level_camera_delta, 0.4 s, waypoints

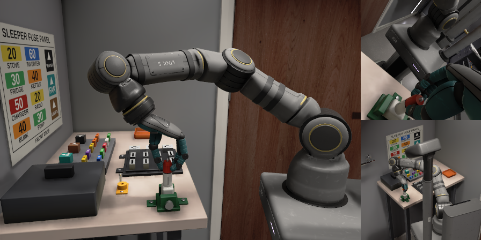R -23 218 486, 1 100 1, 100 -1 3, 12, tips 14 26 105, 20 51 105, 5 50 104. Base. Camera 1188, 0 24 97, 100 -2 0

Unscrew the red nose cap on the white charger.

R500498500499394500488t499511497i499496499m500498500 B500500500
